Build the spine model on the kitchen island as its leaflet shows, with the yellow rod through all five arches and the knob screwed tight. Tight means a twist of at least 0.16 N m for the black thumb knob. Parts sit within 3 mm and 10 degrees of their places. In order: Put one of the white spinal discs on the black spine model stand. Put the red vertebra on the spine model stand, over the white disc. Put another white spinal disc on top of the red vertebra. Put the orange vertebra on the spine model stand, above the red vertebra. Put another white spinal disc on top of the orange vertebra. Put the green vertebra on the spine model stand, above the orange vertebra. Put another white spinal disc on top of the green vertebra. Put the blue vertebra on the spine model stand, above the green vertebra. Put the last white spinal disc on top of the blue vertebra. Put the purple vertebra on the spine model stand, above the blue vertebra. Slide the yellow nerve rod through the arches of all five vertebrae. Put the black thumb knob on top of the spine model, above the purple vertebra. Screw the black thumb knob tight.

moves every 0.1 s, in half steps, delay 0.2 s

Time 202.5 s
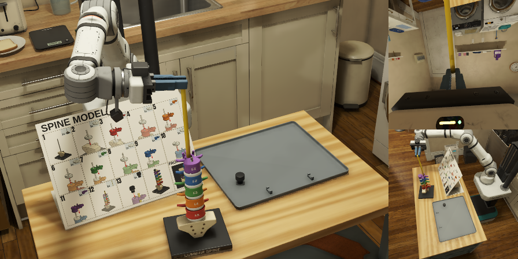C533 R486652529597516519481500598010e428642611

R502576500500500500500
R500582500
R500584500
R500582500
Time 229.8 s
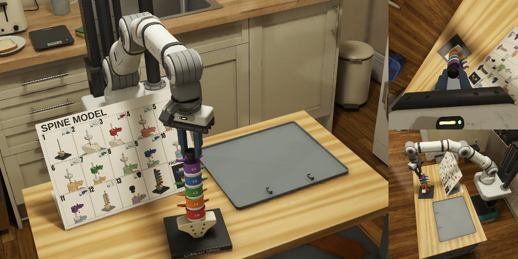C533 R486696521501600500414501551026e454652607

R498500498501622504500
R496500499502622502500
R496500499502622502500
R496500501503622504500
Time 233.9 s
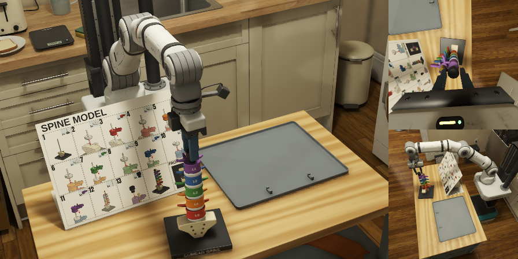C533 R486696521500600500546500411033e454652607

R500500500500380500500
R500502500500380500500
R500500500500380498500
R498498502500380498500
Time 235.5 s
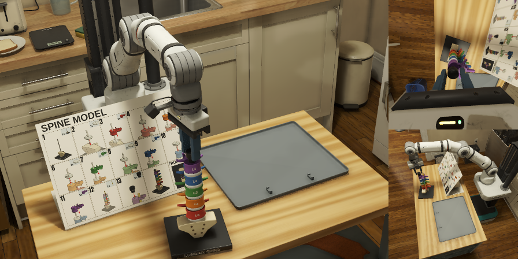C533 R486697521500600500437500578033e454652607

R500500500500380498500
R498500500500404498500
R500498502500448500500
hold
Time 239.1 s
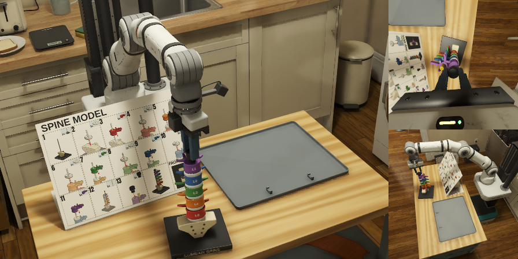C533 R486696521500600500539500408025e454652607

R498498500500620502500
R498498500500620502500
R498498500500620502500
R498498498500596502500
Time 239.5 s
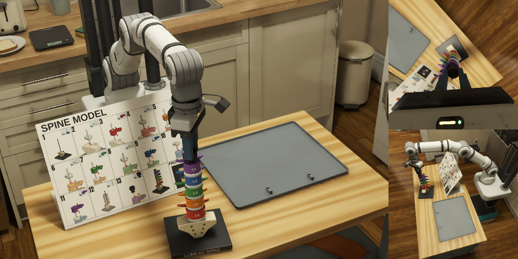C533 R486697521500600500458500409025e454652607

R498498498500552500500
hold
hold
hold
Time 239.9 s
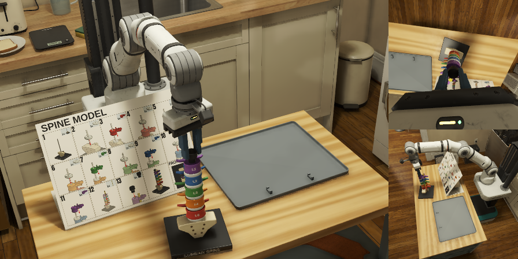C533 R486697521501600500417501444025e454652607

R498498498498500500515
R498498498498500500508
hold
R498498500500498502500
R500500502500474500500
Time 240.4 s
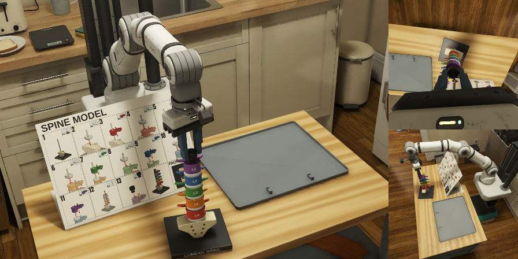C533 R486696521501600500417500445032e454652607

R500500500500430500500
R500500500500394498500
R500500500500380498500
R500500502500380498500
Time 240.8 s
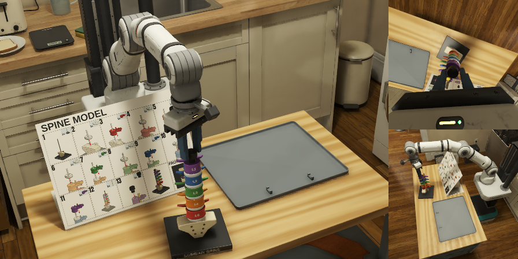C533 R486696521500600500437500422033e454652607

R498498500498380498500
R500500500498380498500
R500500500500380498500
R500500500500380500500
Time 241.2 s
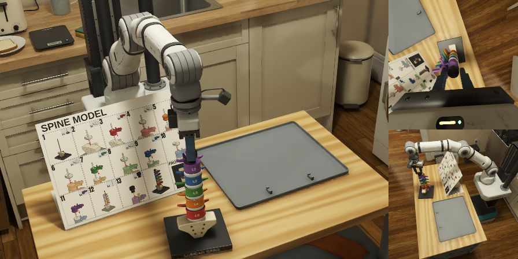C533 R486696521500600500516500401033e454652607

R500500500500380500500
R500498502500380498500
R500498502500380498500
R498498500500380498500
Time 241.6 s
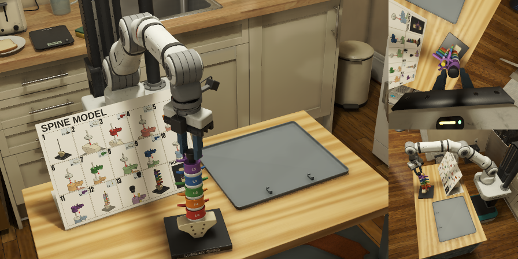C533 R486696521500600500584500446033e454652607

R500500500500380498500
R500500500500380498500
R500500500498380498500
R500500500498380498500
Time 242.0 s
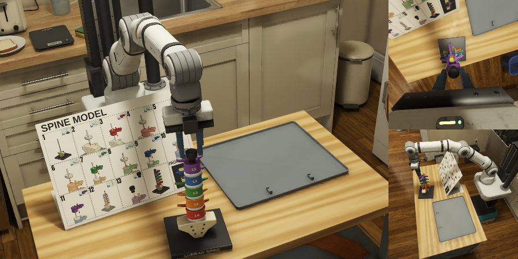C533 R486696521501600500596499526033e454652607

R500500502498380500500
R500500500500380500500
R500498500500380498500
R498498500500380498500
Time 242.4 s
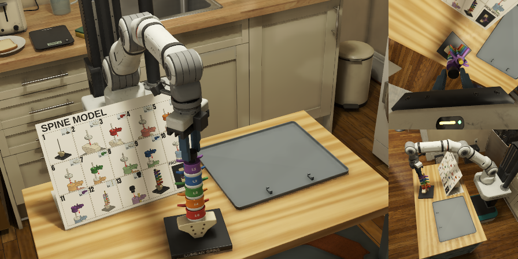C533 R486697521500600500545500589033e454652607

R498500500498380498500
R500500502498380498500
R500500500500380498500
R500498500500380500500
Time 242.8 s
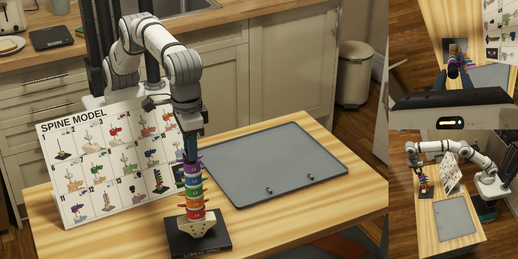C533 R486696521500600500464500593033e454652607

R500500500500380500500
R500500502500380498500
R500500500500380498500
R500498500500404498500
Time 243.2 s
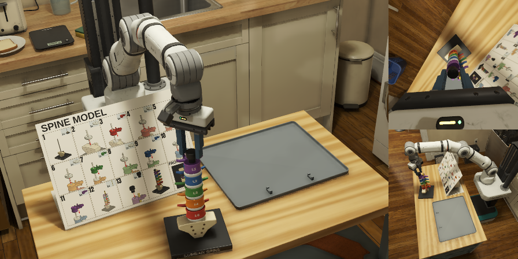C533 R486696521500600500407500536033e454653607

R500498500500450498500
hold
hold
R500500500500500500468
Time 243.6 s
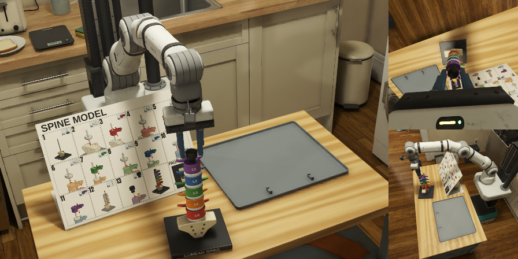C533 R486696521500600500402500483033e454653607

hold
hold
hold
hold
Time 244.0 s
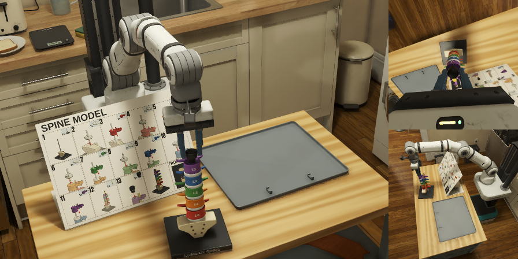C533 R486696521500600500402501483027e454653607

hold
R498500500500524500500
R498500500500570502500
R498500500500606502500
R498500500500618502500
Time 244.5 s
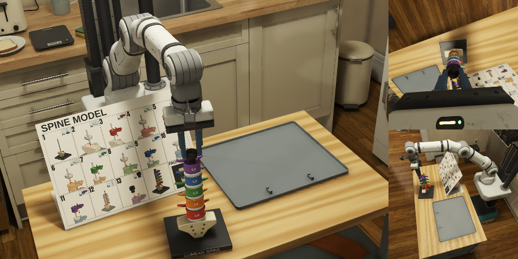C533 R486696521501600500401501488026e454652607

R498500500501620504500
R498500500503620504500
R498500500503620504500
R498500500503620504500
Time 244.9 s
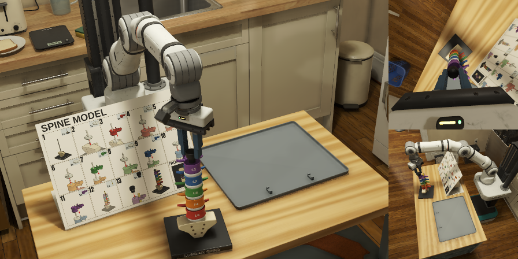C533 R486696521501600499420501560026e453652607

R498500500503620504500
R498498500502622502500
R498498500502622502500
R498498500504620501500
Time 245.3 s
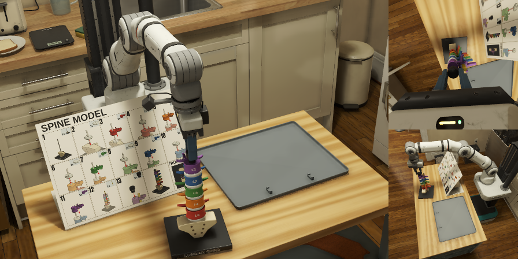C533 R486696521500600499491501600026e454652607

R496498501504620501500
R498498500502622502500
R498498500502622502500
R498498500502622502500
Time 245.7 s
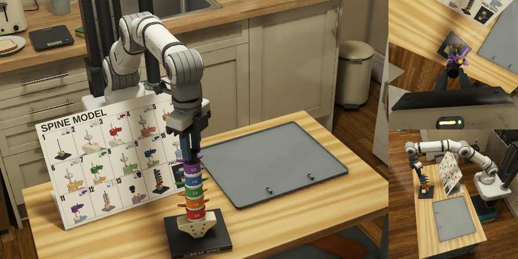C533 R486696521500600499568500574026e454652607

R498498500502622500500
R498498500500622502500
R498498500500622502500
R498498500500622502500
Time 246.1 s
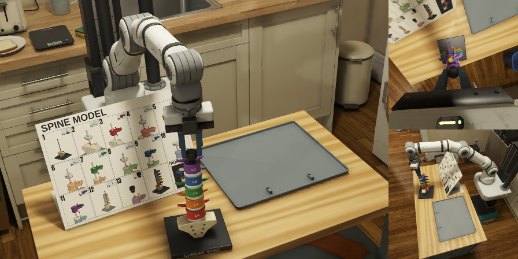C533 R486696521500600500600500498026e454652607

R498498500502622502500
R498498500502622502500
R498498500503622504500
R498498502503622504500
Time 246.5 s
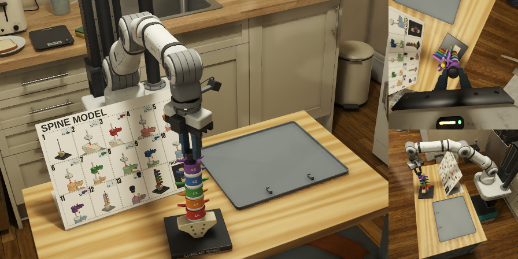C533 R486697521501600500566499425026e454652607

R496498501503622504500
R496498503502622502500
R498498500502598502500
R498498500500554502500
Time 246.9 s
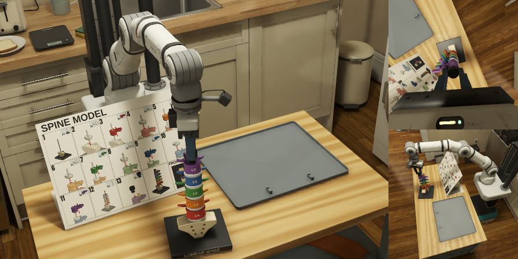C533 R486697521500600499488499401026e454652607

hold
R498498500
hold
R498498500500504500500
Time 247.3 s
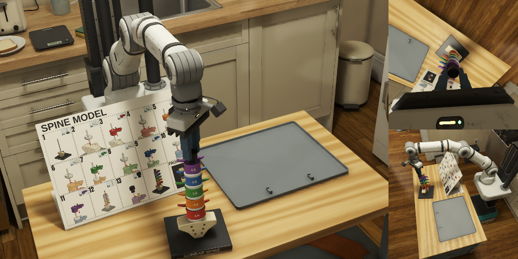C533 R486696521500600500447500415026e454652607

R498498500500528500500
R498498500500548500500
R500498500500540500500
R500498498500520500500
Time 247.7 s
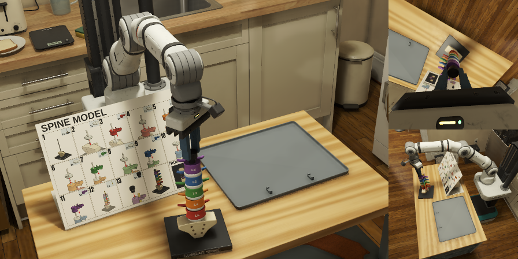C533 R486696521500600500438500422026e454652607

hold
hold
hold
R500498498498526500500
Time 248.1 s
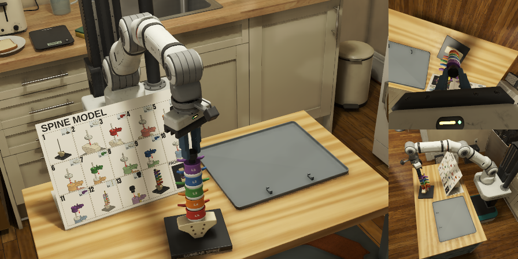C533 R486696521500600501428501431024e454652607

R500498498500548500500
R498498498500542502500
R498498498498522502500
hold
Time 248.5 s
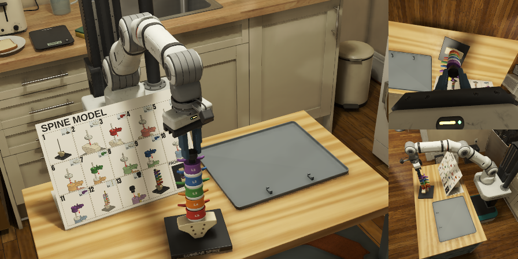C533 R486696521501600501416501445024e454652607

hold
R498498500500504500516
hold
hold
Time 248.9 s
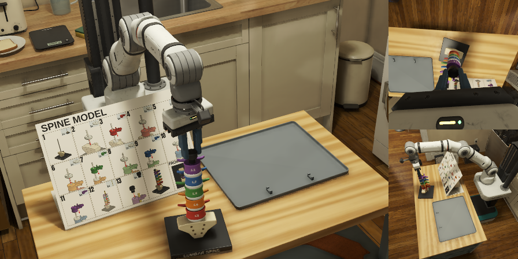C533 R486696521501600500414501449024e454652607

R500500500
R500498500500500502520
R500484500
R500466502
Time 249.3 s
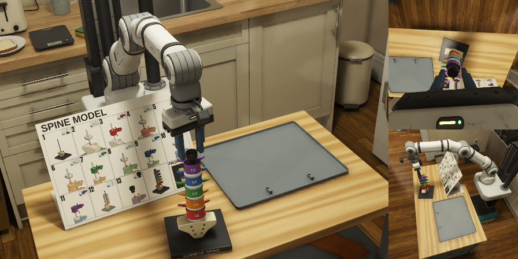C533 R486696521501600500413501450045e454652607

R498448509
R491438518
R486432533
R481434547
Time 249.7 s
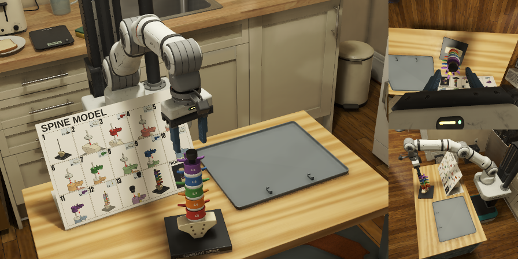C533 R486689522500600500414500450060e454654606

R481444547
R486460533
R493480516500500500500
hold
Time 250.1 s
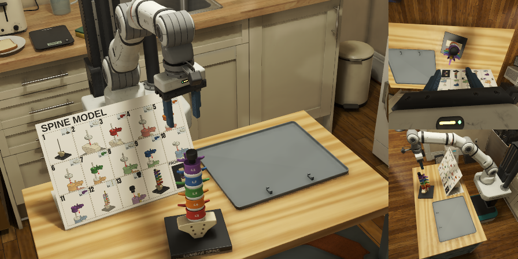C533 R482677530500600500414500450060e451645613

hold
hold
hold
hold
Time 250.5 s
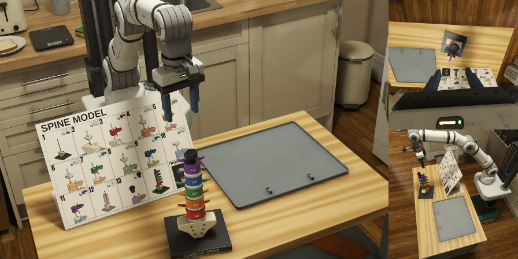C533 R482675531500600500414500450060e451643615

hold
hold
hold
hold
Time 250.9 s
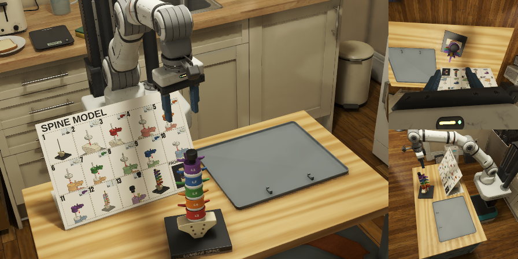C533 R482675531500600500414500450060e451643615

hold
hold
hold
